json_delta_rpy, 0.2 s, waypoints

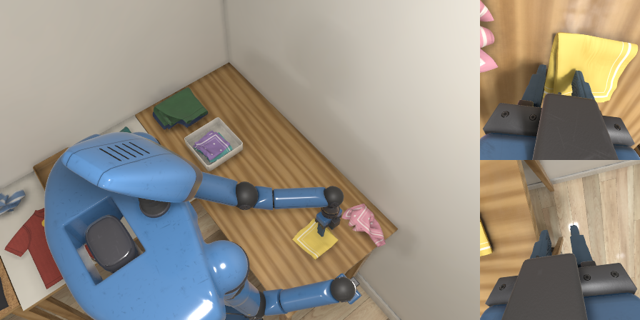R 459 -411 856, 38 2 -93, -2 -100 -3, 34. L 558 -185 828, -10 -13 -99, -99 2 10, 44. Base. Camera -26 -515 2378, 28 44 -85, 80 -60 -5

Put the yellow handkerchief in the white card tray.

{"right": {"position": {"x": -0.1, "y": 0.0, "z": -0.2}}, "left": {"position": {"x": 0.5, "y": -1.0, "z": -10.4}, "rotation": {"roll": 0.0, "pitch": -0.1, "yaw": -0.1}}, "base": {"forward": 0.0, "left": -0.1, "turn_left": 0.0}}
